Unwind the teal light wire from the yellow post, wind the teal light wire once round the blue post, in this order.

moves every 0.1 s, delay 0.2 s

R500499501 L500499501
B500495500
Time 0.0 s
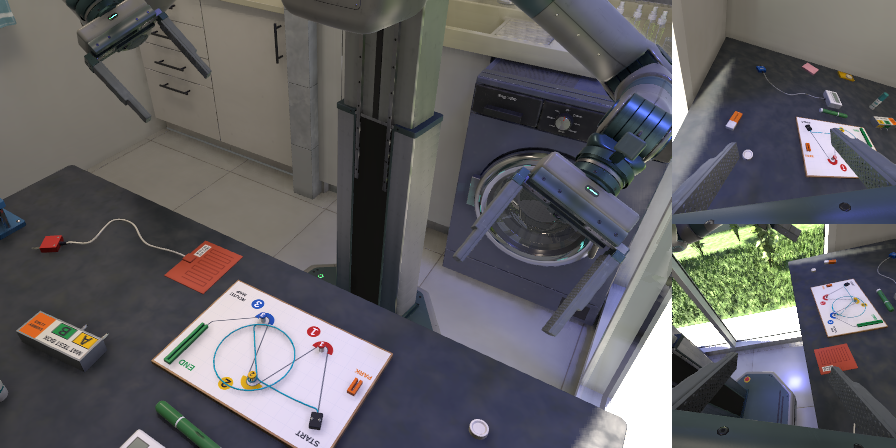C539 R429604465566566466435528429128e375603561 L549620360437557447423456546128e632596469

B501482500
B502466500
B503455500
B503453500
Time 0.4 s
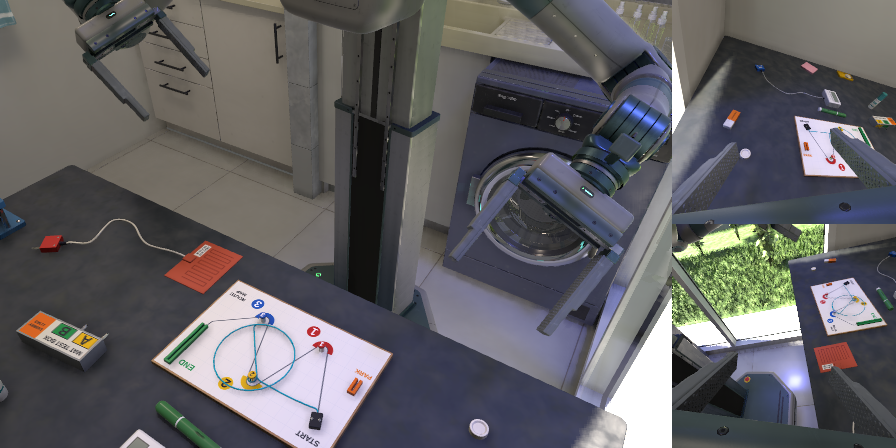C539 R427604467566567466435528429128e373603562 L547621362436557448423456546128e630595471

R498500503 B502461500
B501478500
hold
hold
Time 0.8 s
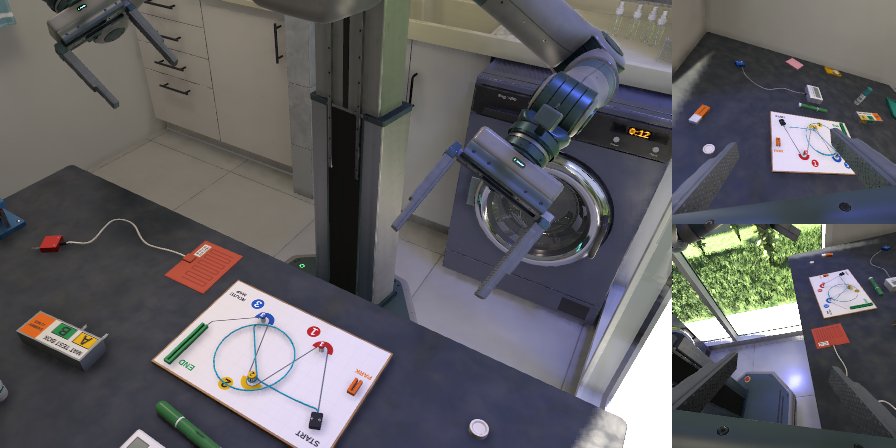C539 R410605480567566465435529429128e359603574 L530619375437557447422457547128e616596482

hold
hold
hold
hold
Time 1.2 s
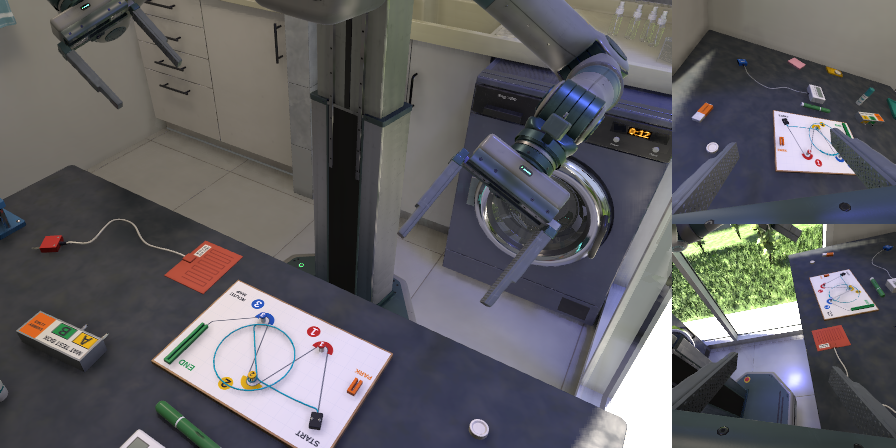C539 R413604478566567466435528429128e358603573 L533621372436557448423456546128e615595482

hold
hold
hold
hold
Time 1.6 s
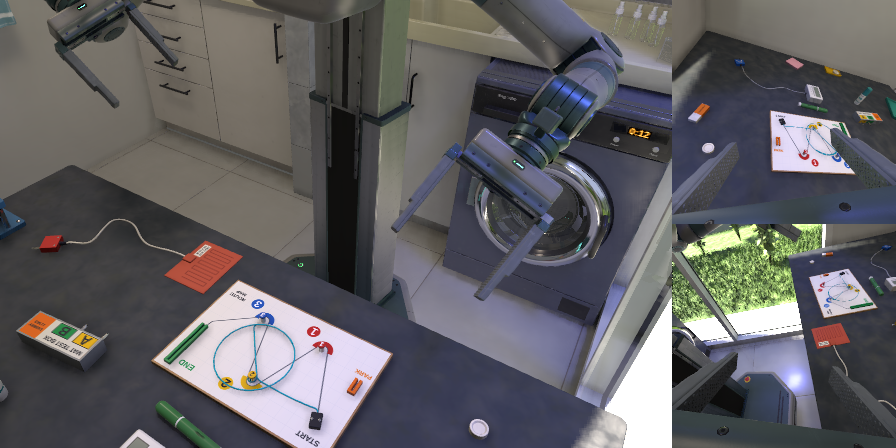C539 R411604479566566466435528429128e358603574 L531620374437557447423457546128e615596483

hold
hold
L489499499498506497492
L478499497497513493483
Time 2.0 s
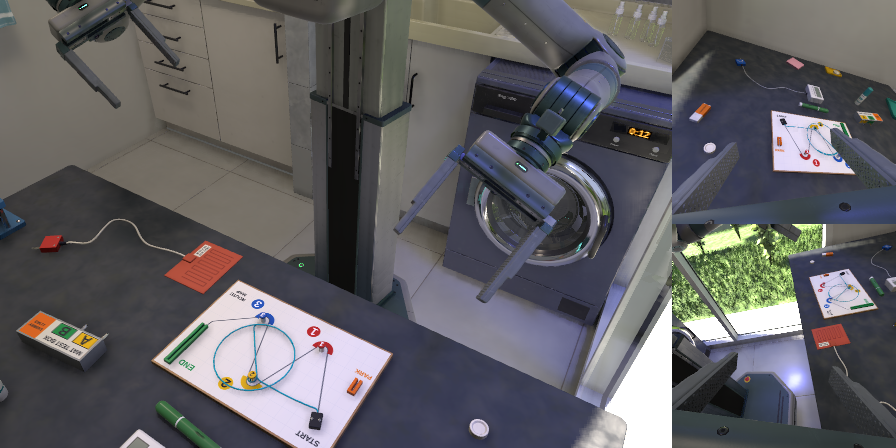C539 R412604479566567466435528429128e358603574 L532620373437557447423456546128e615596483

L469500495496518490500
L465500494496520489492
L464501494495521489500
L464500495495521489491
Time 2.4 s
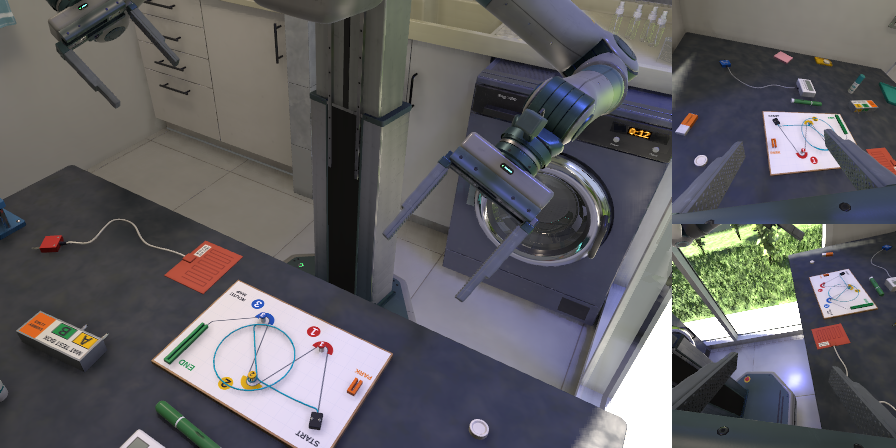C539 R412604479566567466435528429128e358603574 L525620372434560454427464558103e616593475

L465501496495521489500
L466501496495521489491
L466502496495521489500
L466503495495521489492e491468437
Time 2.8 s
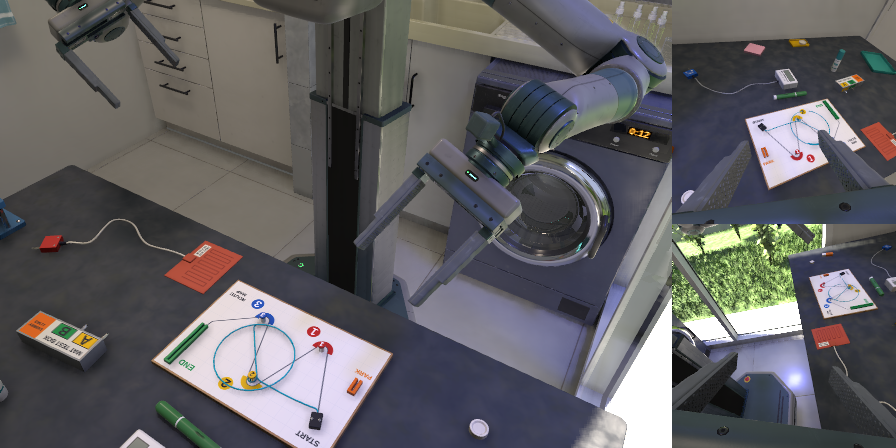C539 R412604479566567466435528429128e358603574 L513621370433566467439476576085e617588456

L466504496495521489500
L467504496495521489491
L467504497495520489500
L469504497495520489491e477452437
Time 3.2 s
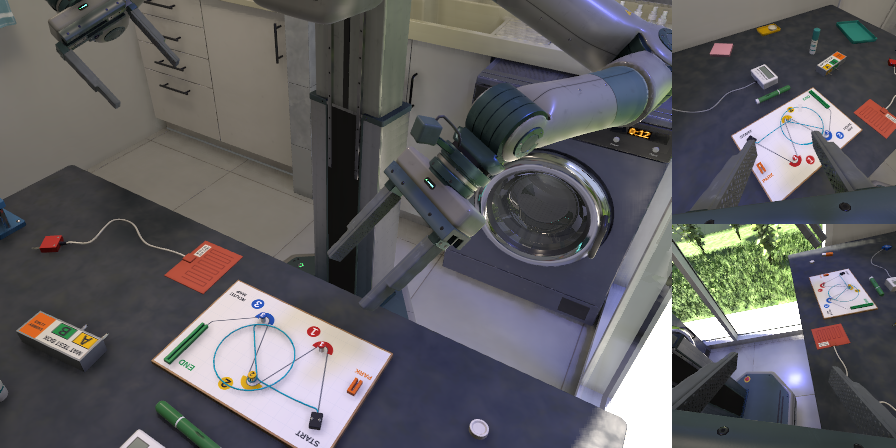C539 R412604479566567466435528429128e358603574 L501623368435573479457487589068e614578436

L474504497496518490500e476464448
L480503497496516491500e475486463
L481503498496515492492e472513476
L479504499496516491500e465532480
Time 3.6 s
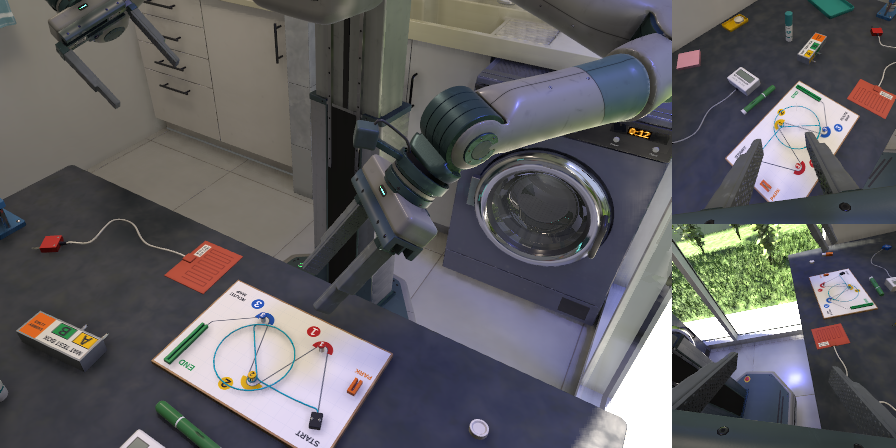C539 R412604479566567466435528429128e358603574 L491625367441580489477497597059e607564416

L475505498496518490491e457538478
L472506498495520489500
L471506497495521489496
L473508498495521489500
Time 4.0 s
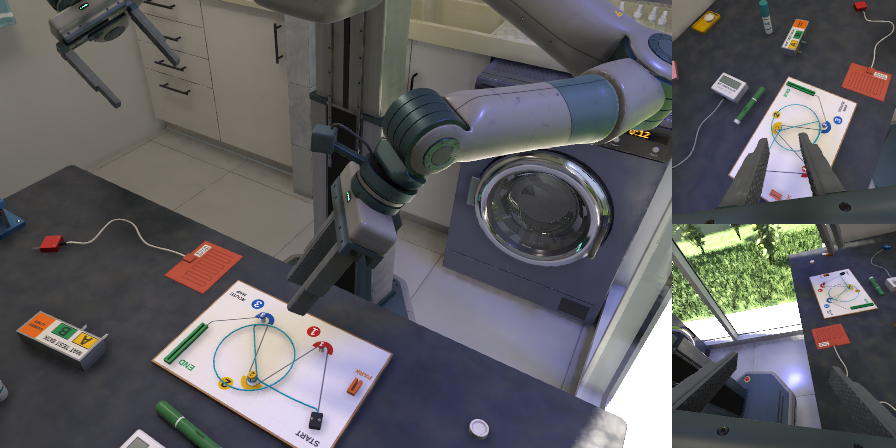C539 R412604479566567466435528429128e358603574 L484627366448585496496502600042e597571408

L475509498495521489500
L476511499495521489500
L477513498495520489496
L478516498495520488500
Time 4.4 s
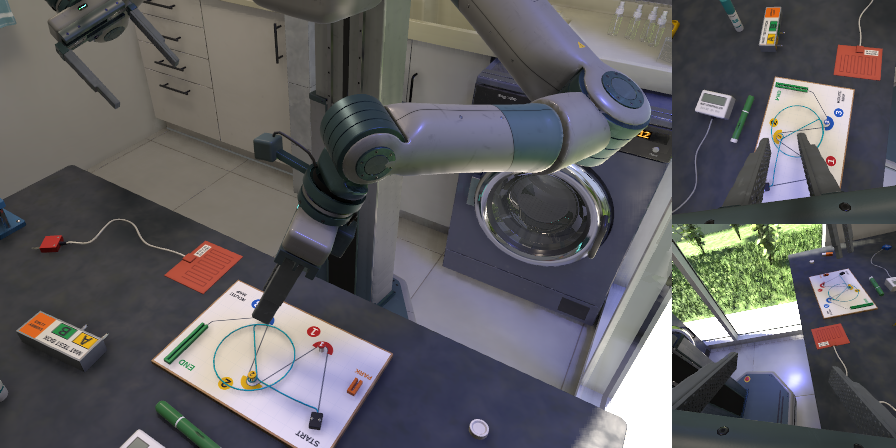C539 R412604479566567466435528429128e358603574 L475630364459591502521507598038e581580401

L479519498495520488500
L480522499495521488500
L481524499494521489496
L481526499494521489500
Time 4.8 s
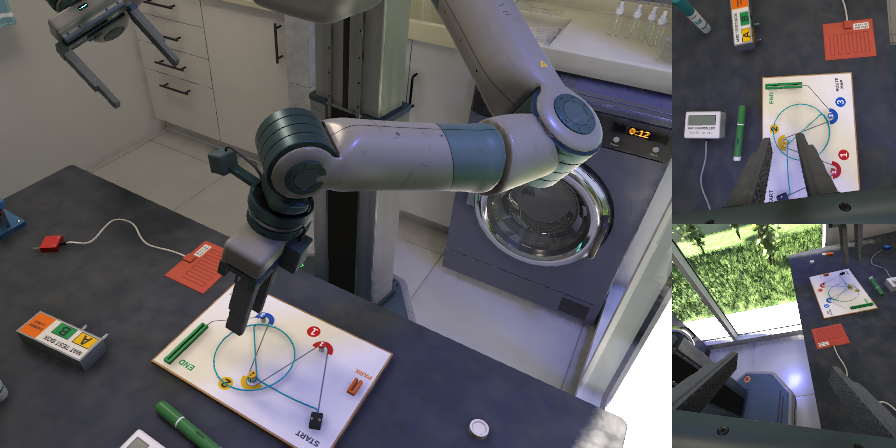C539 R412604479566567466435528429128e358603574 L468636364472596505544508590034e565584395

L482527499494521489500
L482529499495521489500
L483530498495520489496
L484528498495519490500
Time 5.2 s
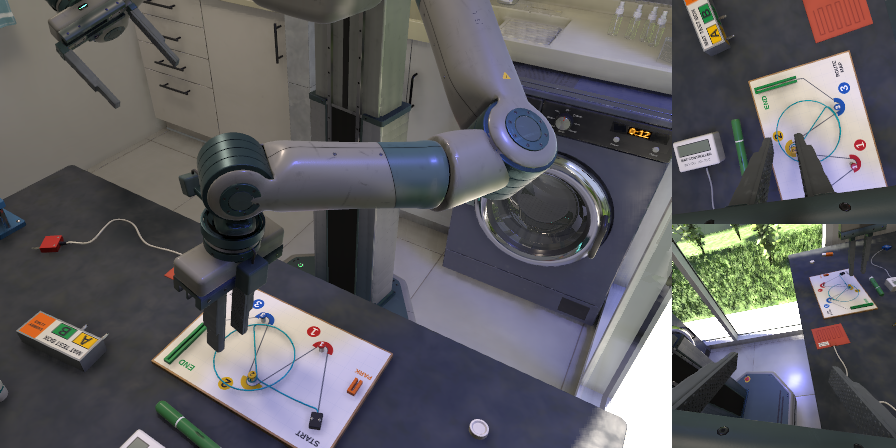C539 R412604479566567466435528429128e358603574 L462645363486599504565506576030e551587392

L486524498495516491500
L491516499497511494500
hold
L499502501499502499500
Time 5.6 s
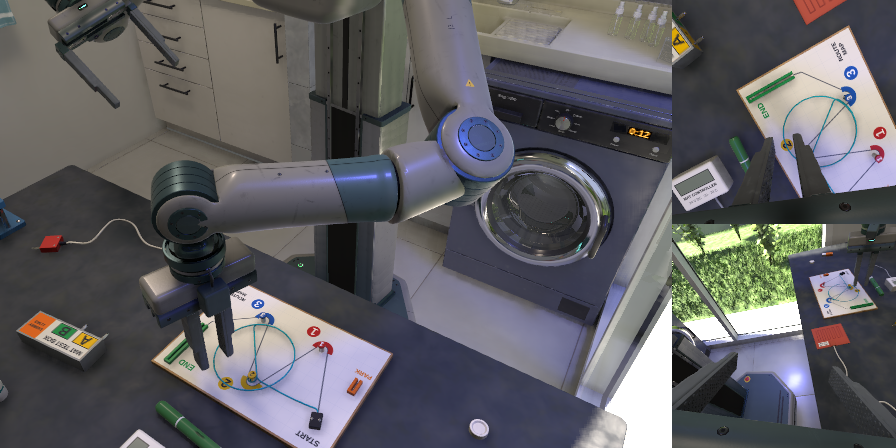C539 R412604479566567466435528429128e358603575 L456654362498600501580501560026e539589391

L501499501
hold
hold
hold
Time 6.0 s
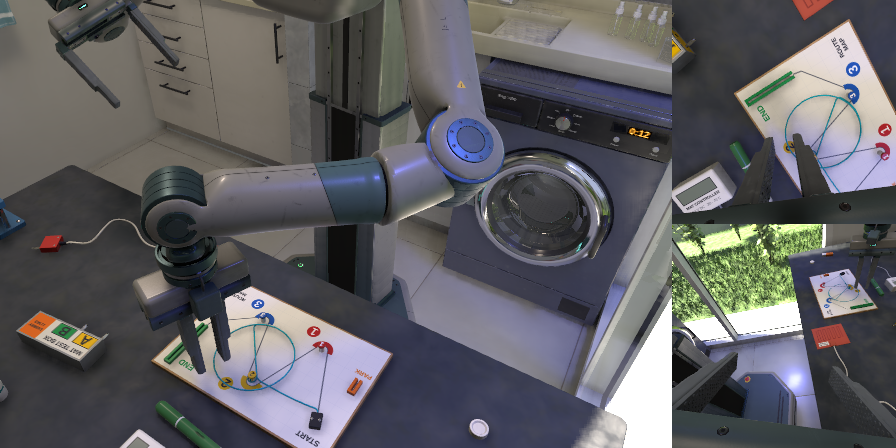C539 R412604479566567466435528429128e358603575 L456655362500600500582500558026e536589391

hold
L501498502
hold
hold
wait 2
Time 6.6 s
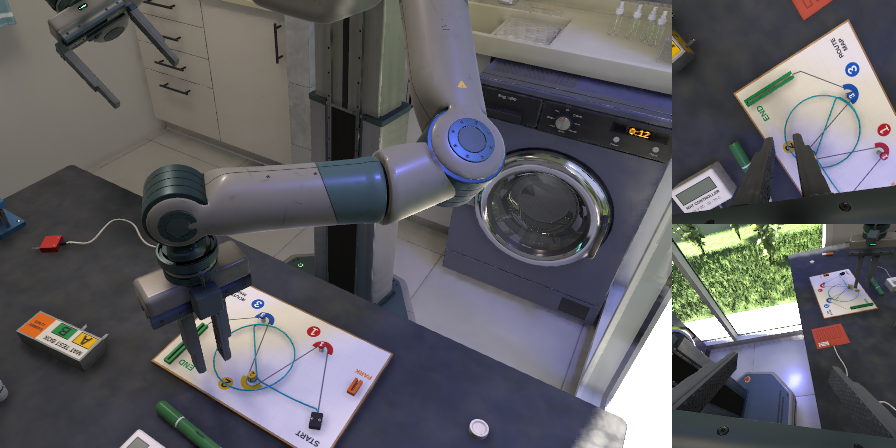C539 R412604479566566466435528429128e358603575 L456655362500600500582500558026e536589390

L501507500500500500497
L502515500
L502521500500499500500
L503520500500499500497
L503517500
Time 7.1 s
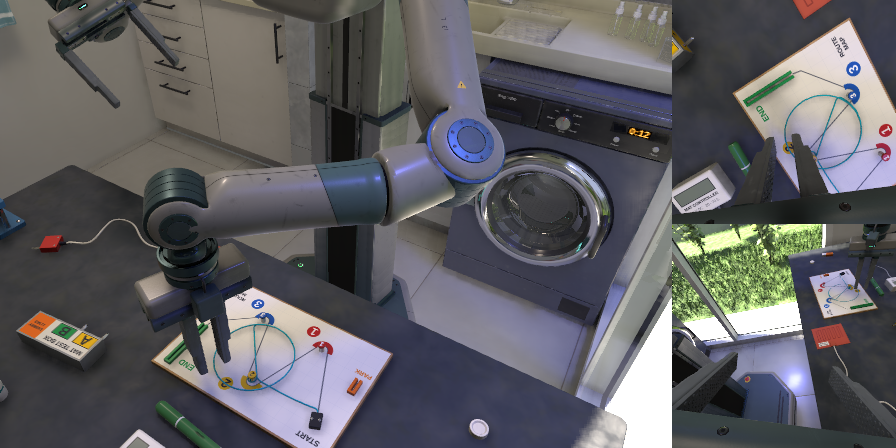C539 R412604479566566466435528429128e358603575 L456657362500600500582500558023e536590391

L503513501
L501508501
hold
hold
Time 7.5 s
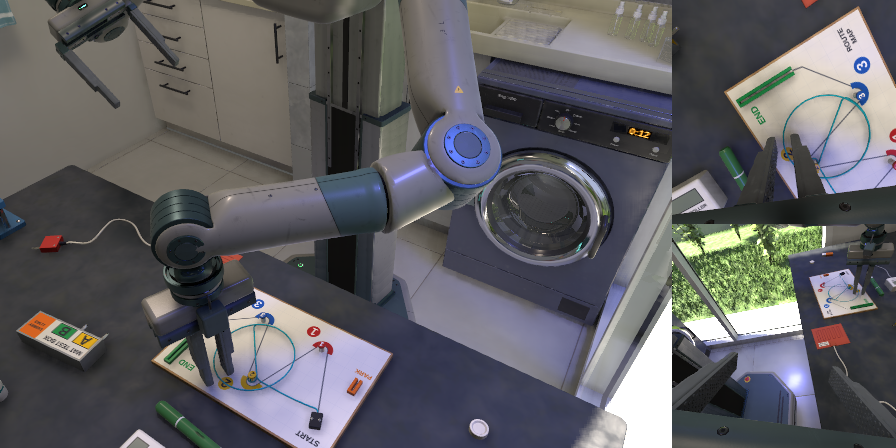C539 R412604479566567466435528429128e358603575 L457664362500600500581500558020e536592392

hold
L501503501500500500480
hold
L501503501
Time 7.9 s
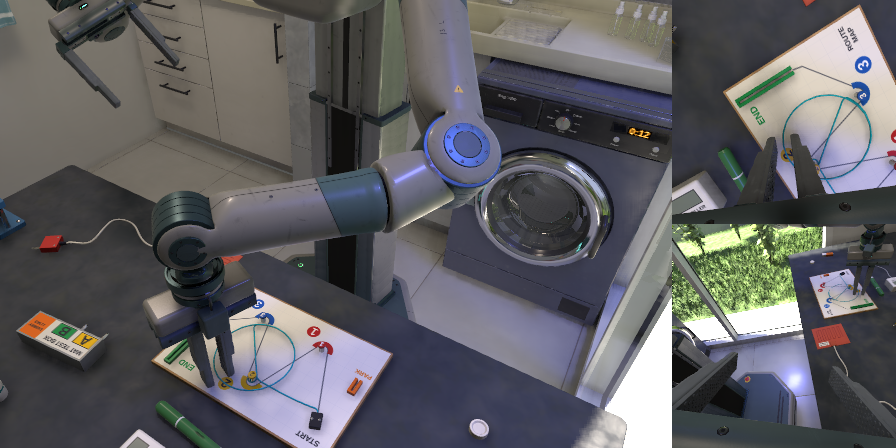C539 R412604479566566466435528429128e358603575 L457664362500600500581500558020e536592392

hold
L501501502e498505502
L501495508503497503500
L500487515506493506500
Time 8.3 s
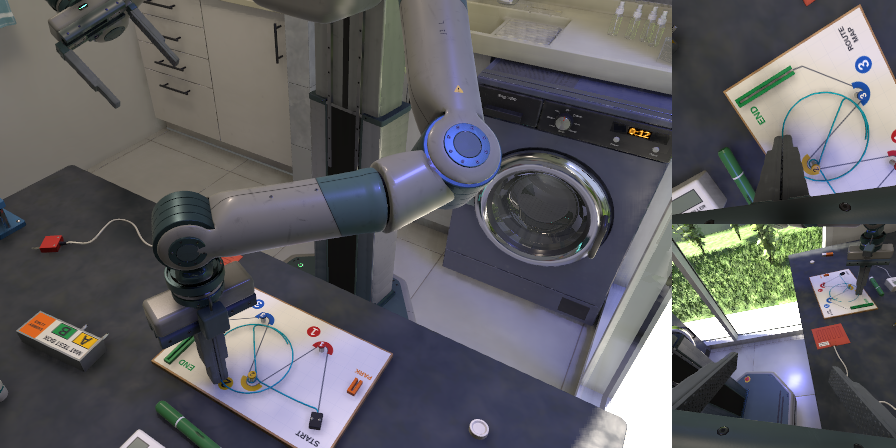C539 R412604479566566466435528429128e358603574 L457664362500600500581500558000e536592392

L500477522508489509500
L501470525510487511500
L501468527511487511500
L501468527511487512500
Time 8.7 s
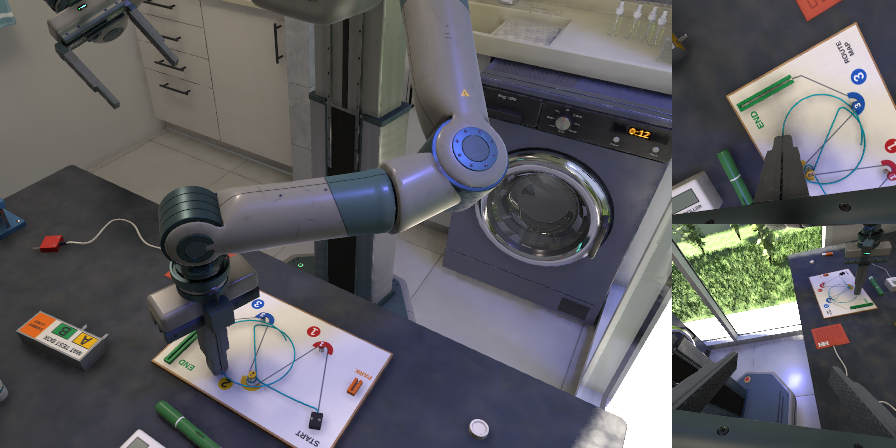C539 R411604479566566466435529429128e357603574 L456661365495600505577501563000e540593393

L500468527511487512500
L501469527511487512500
L500470526511487511500
L501473524510489510500
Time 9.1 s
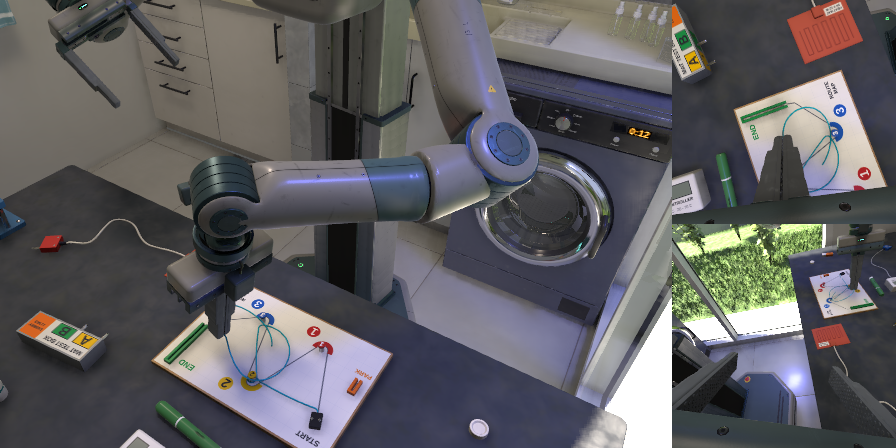C539 R412604479566566466435528429128e357603574 L457651374480597514567502575000e549592394

L501481517507492507500
hold
L500496504502499501500
hold
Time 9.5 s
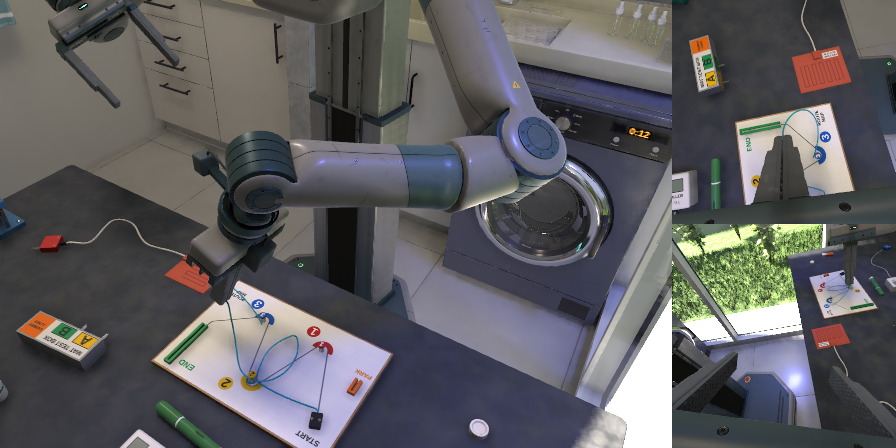C539 R412604479566566466435528429128e358603574 L457642381467592521556501583000e558592397

hold
L500499501
hold
hold
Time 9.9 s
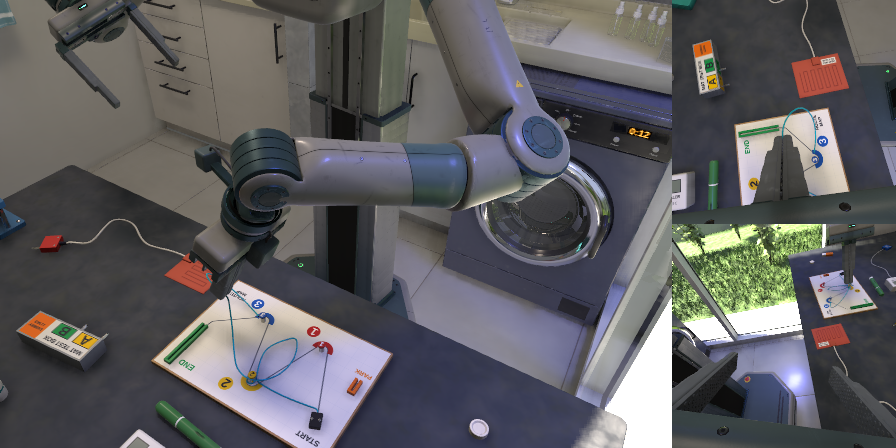C539 R412604479566567466435528429128e357603574 L457641382466591522555500583000e558592397

hold
hold
hold
hold
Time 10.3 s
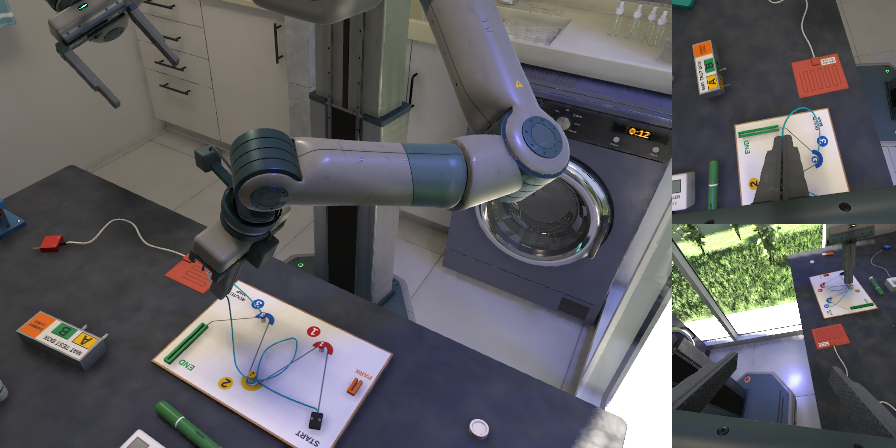C539 R412604479566567466435528429128e357603574 L457641382466591523555500583000e558592397

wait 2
L509491494501497503500
L518482487501493505500
L529472479502489508500e538485507
L536468475503487510500
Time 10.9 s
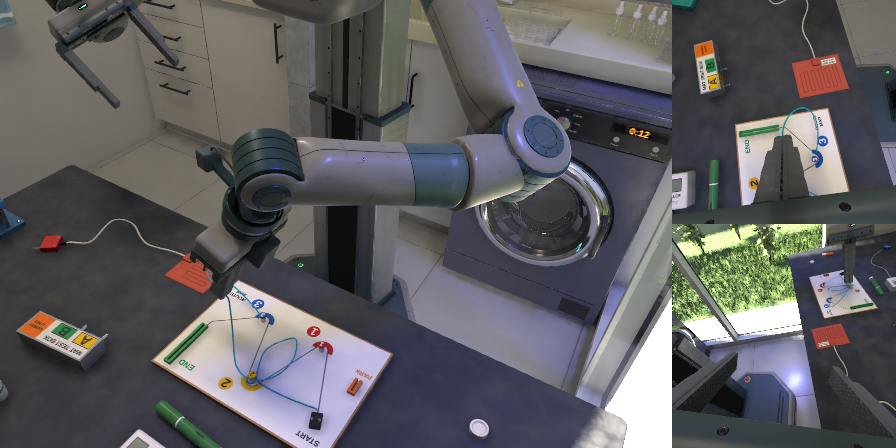C539 R412604479566566466435528429128e358603574 L458640381465591523554500584000e559592397

L543466471504485512500
L548466468504484512500
L551467467504484512500
L552470465504484512500
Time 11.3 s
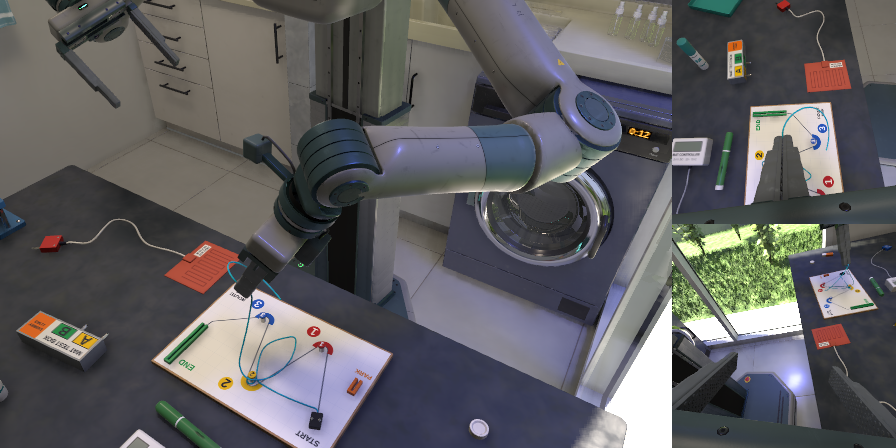C539 R412604479566566466435528429128e358603575 L470630372451585519540502591000e574585400

L550474461503484512500e543472519
L548478456503485511500
L544482451503486511500
L540486448503487510500
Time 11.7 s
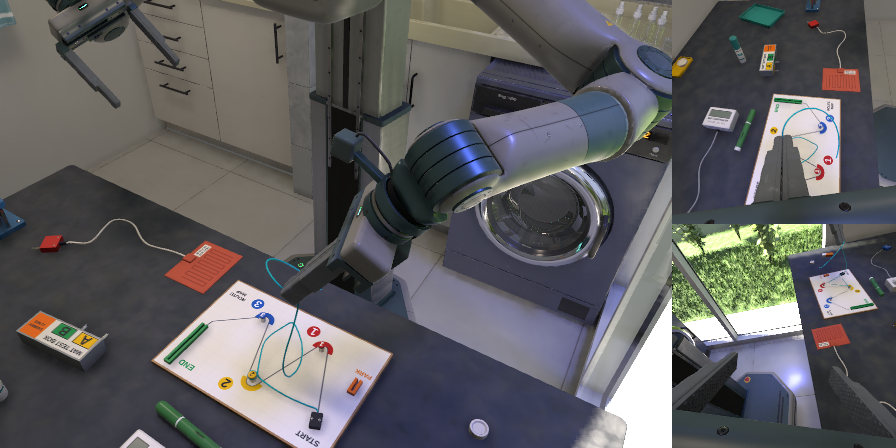C539 R412604479566566466435528429128e358603574 L486621360437577513523503597000e592574406

L534490451503488508500
L527493458502490507500
L517495473
hold
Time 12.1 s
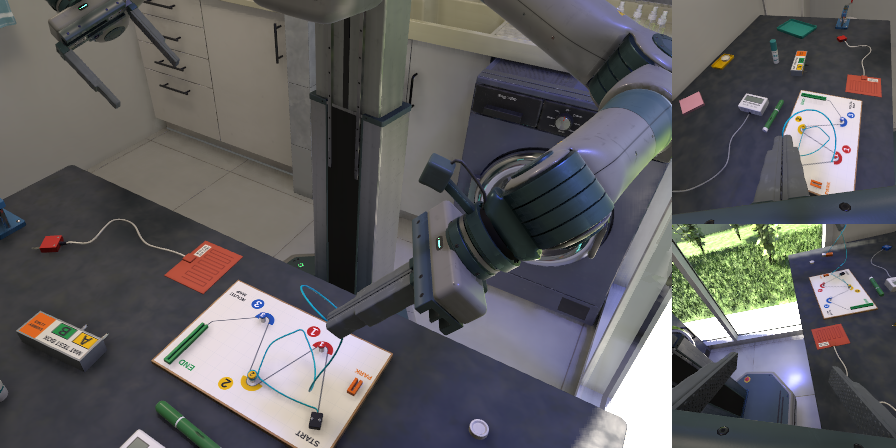C539 R412604479566567466435528429128e358603574 L499617343428569506508500600000e597571409

hold
L500499501
hold
hold
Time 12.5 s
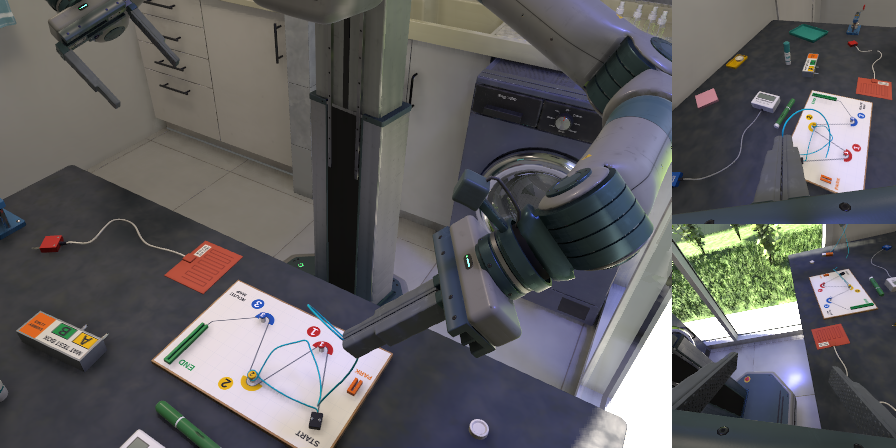C539 R412604479566567466435528429128e358603574 L502616338426567503504500600000e596572409

hold
hold
hold
L491501491
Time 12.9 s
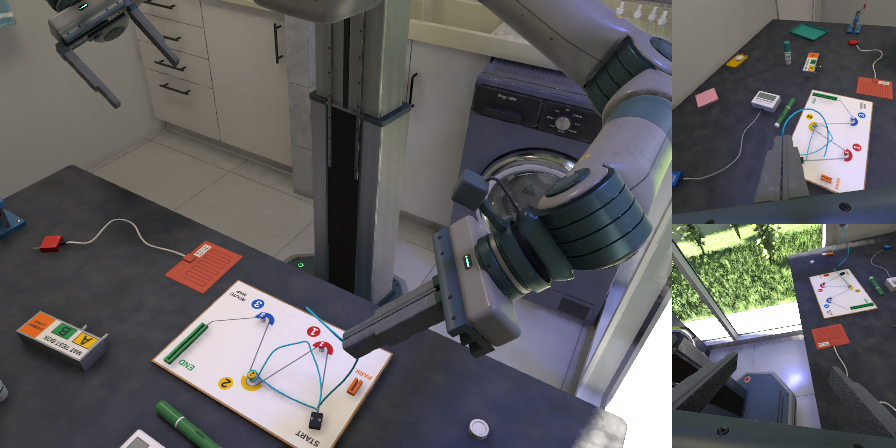C539 R412604479566567466435528429128e358603574 L502616338426567503504500600000e596572409

L481503480500500501500
L469506468500500502500
L461507462
L454508459499499502500
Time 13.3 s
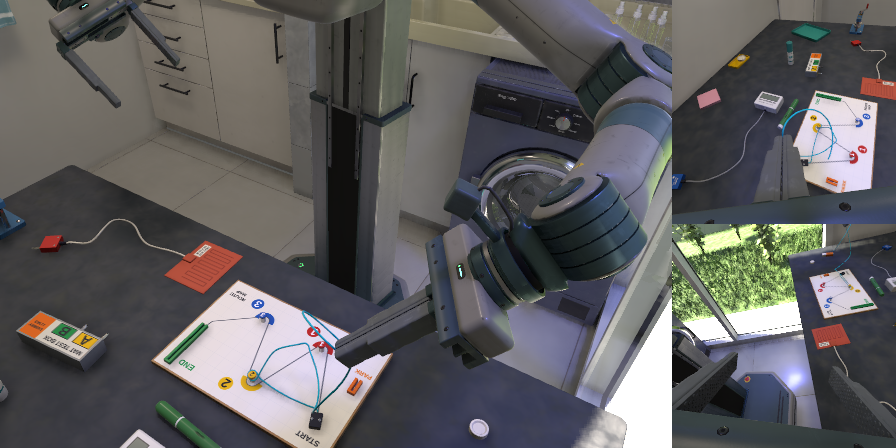C539 R412604479566567466435528429128e358603574 L499617334425567503504500600000e593574407

L449507459499499503500
L443506465499499503500
L438505472
L434504483499499502500
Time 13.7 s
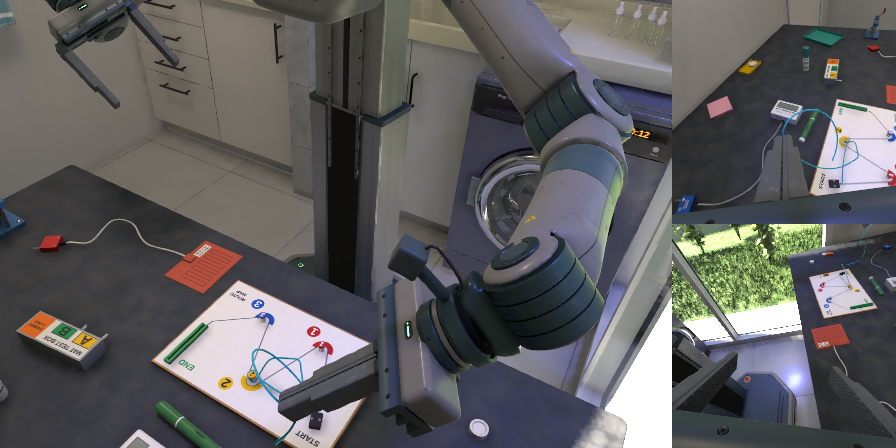C539 R412604479566567466435528429128e358603574 L484620320423564503504500600000e574580397

L432503493
L432502505e454511493
L434501515e461513498
L436500525e469516502
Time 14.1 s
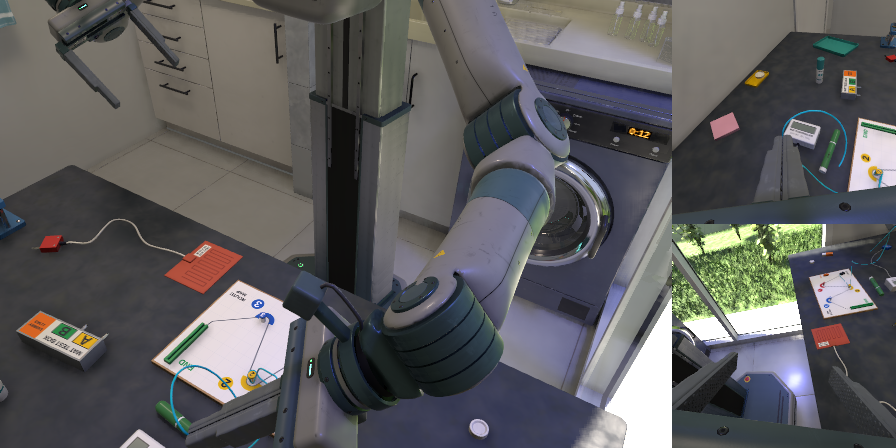C539 R412604479566567466435528429128e358603574 L462622314422562503504500600000e554582390

L438500532
L441499538
L444499542500500500500
L449499547
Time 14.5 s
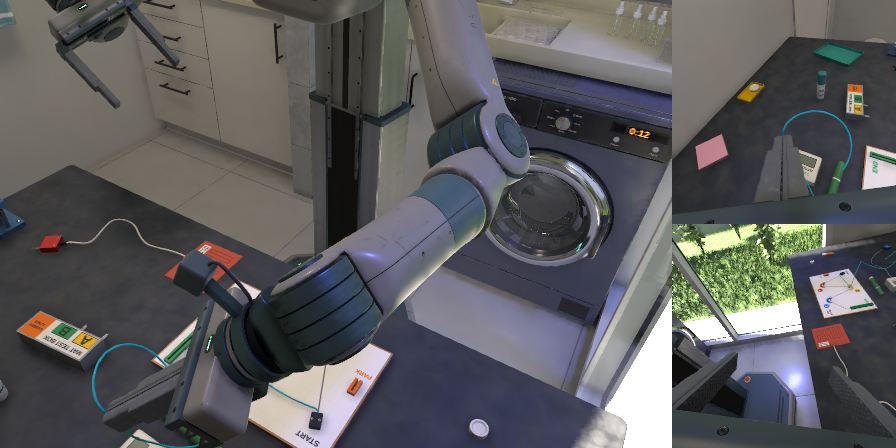C539 R412604479566567466435528429128e358603575 L441623322422563503503500600000e543587390

L453499552
L458498556500500500500
L463498560500500499500e492517511
L469498563
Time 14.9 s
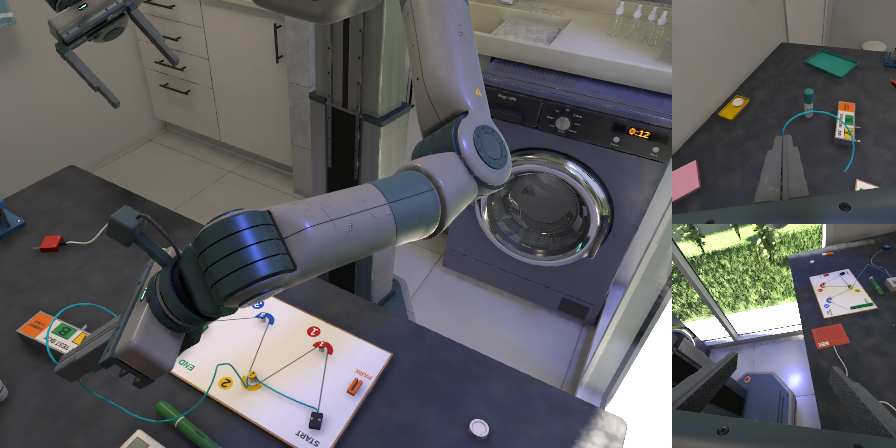C539 R412604479566567466435528429128e358603574 L424623337422563503503500600000e539592392

L474499565500501499500
L481499567500501499500
L486499568500501498500
L492499570
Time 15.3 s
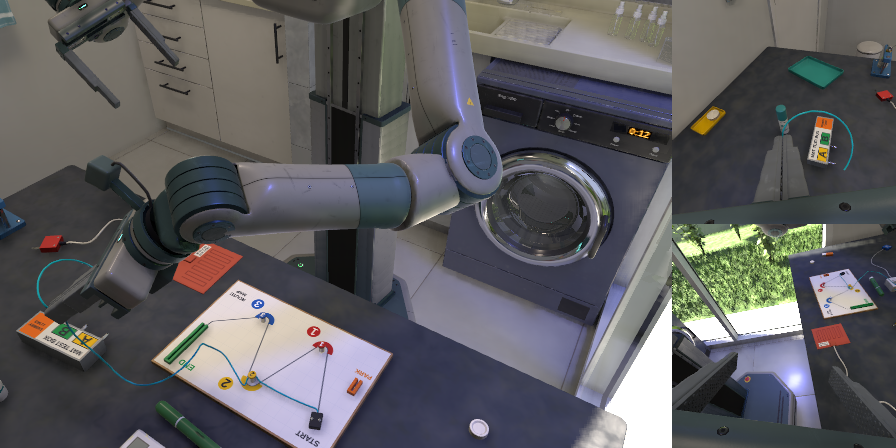C539 R412604479566566466435528429128e358603574 L414623357423564502503501600000e538597396

L496499570500500498500
L500499570501500498500
L502499567
L504499560501501498500
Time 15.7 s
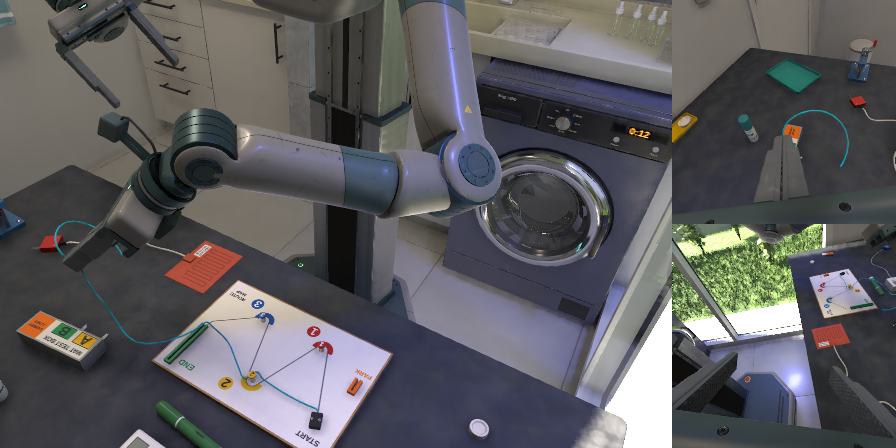C539 R412604479566566466435528429128e358603574 L411623380425566502503501600000e540602400

L505500550
L504498532
L502500517
L501499506
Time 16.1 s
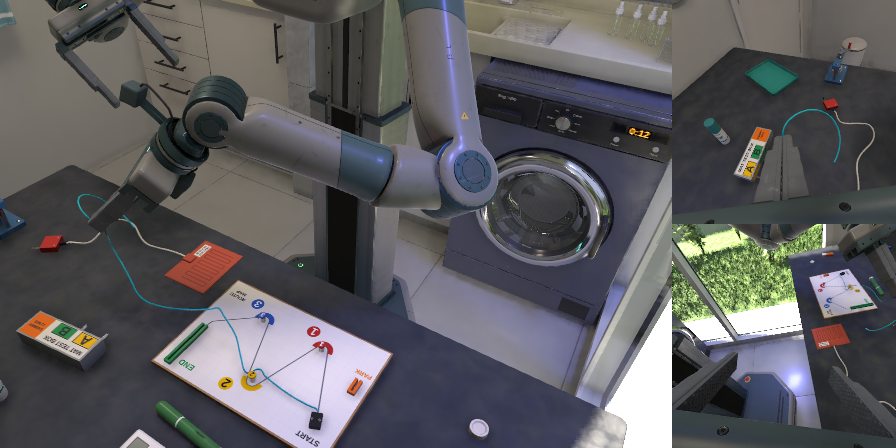C539 R412604479566566466435528429128e358603574 L412623399426568502503500600000e541607405

hold
hold
hold
L506500514500503498500
L511501527499507497500
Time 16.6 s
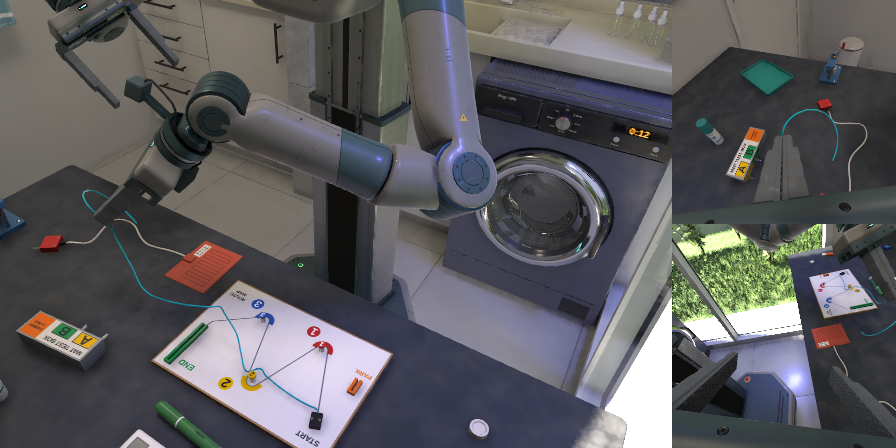C539 R412604479566566466435528429128e358603574 L412623401427568503504500600000e541608406

L517505543499511495500
L520508552499513494500
L521514558499515493500
L520519560499517493500
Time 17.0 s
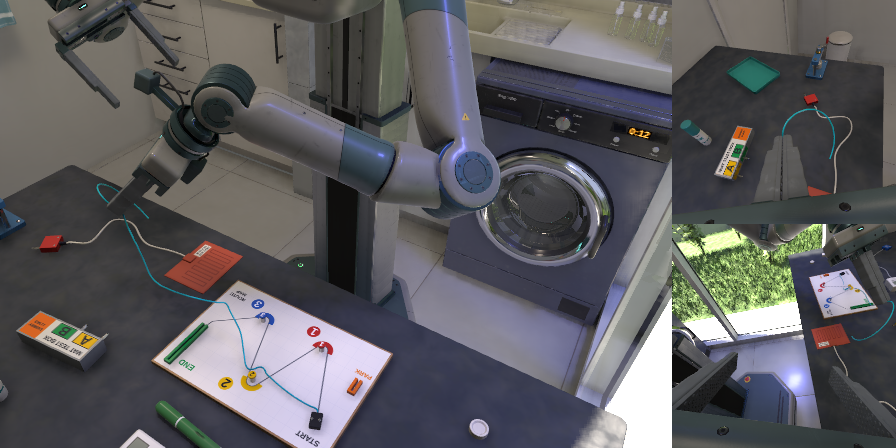C539 R412604479566566466435528429128e358603574 L416624410429570508512500599000e542608406

L516527557498517492500
L511534551498517491500
L506539542497515491500
L502541534497513492500
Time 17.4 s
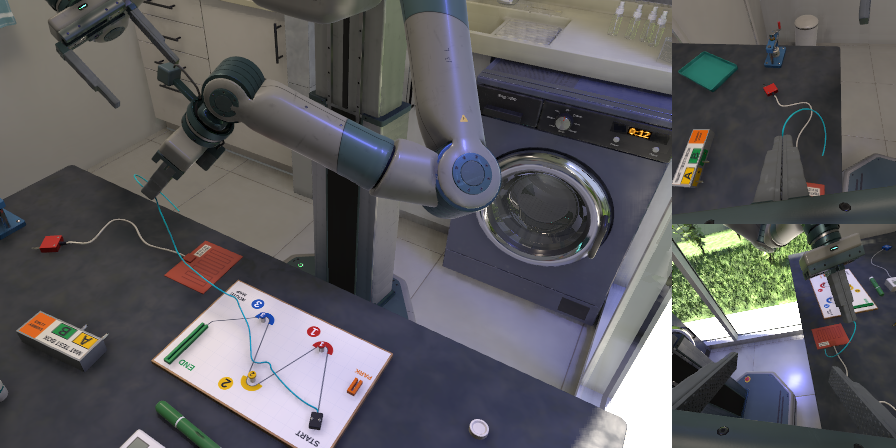C539 R412604479566566466435528429128e358603574 L422631429438576518529501596000e543609407

L499541527497511493500
L498539522498510494500
L497535517498509495500
L496532514499507496500
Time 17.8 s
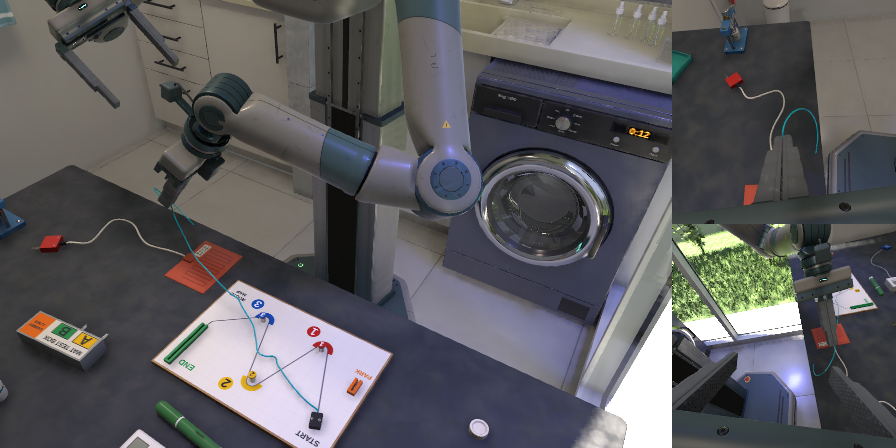C539 R412604479566566466435528429128e358603574 L422644440448582524543501590000e538612410

L496528511
L496524509499502499500
L497520507e497510511
L497515505499500500520e497508510
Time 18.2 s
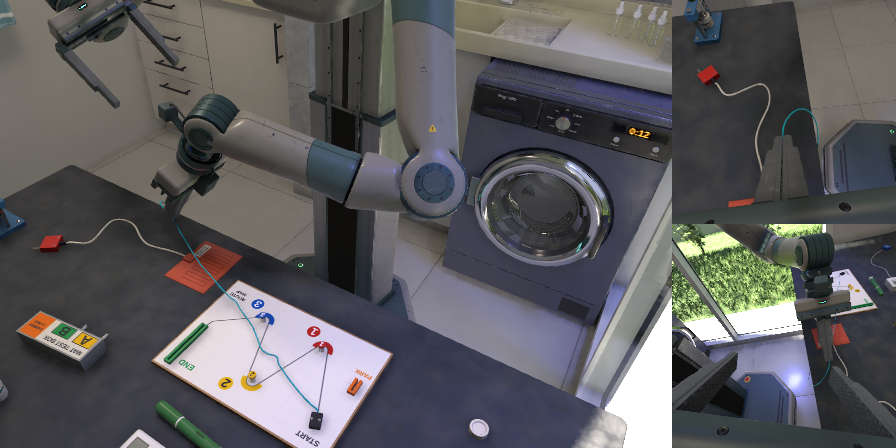C539 R411604479566566466435528429128e358603574 L421655445454585527550500587000e534615413

L499510504500500500500
hold
hold
L501498500
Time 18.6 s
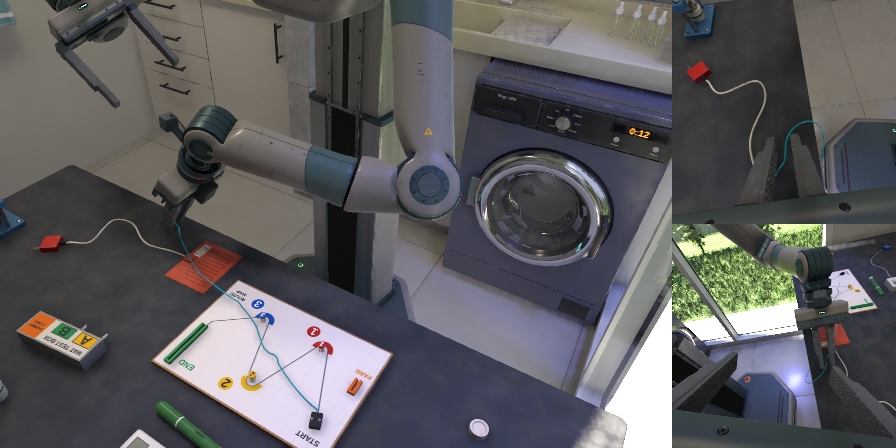C539 R412604479566566466435528429128e358603574 L420660446454585527550500586020e533618416

L503488497498502498500
L505477495496504496504
L506468493494506494500
L506466494494507493500
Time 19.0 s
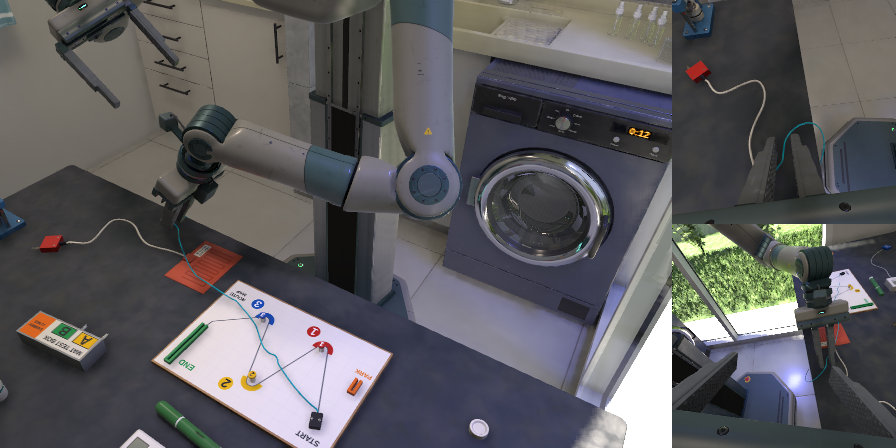C539 R412604479566566466435528429128e358603574 L420659446455585526551500586020e533618416

L505475495
L503485498498503497500
hold
hold
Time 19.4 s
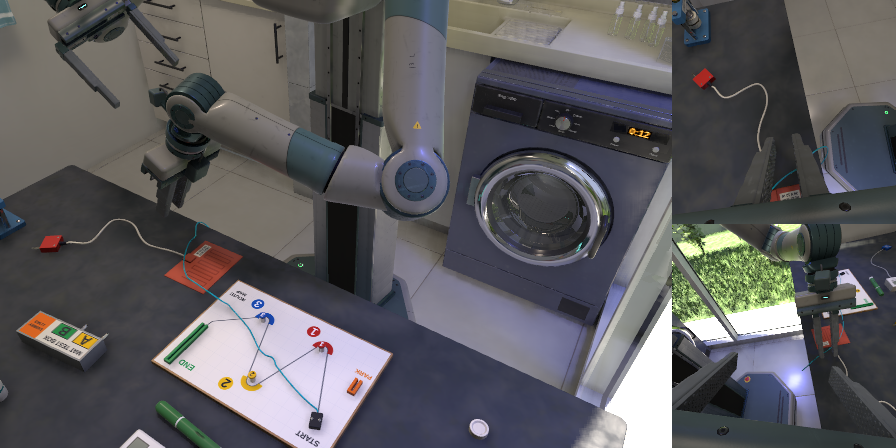C539 R411604479566566466435528429128e358603574 L421649444463590524557502582024e527612410

hold
hold
hold
hold
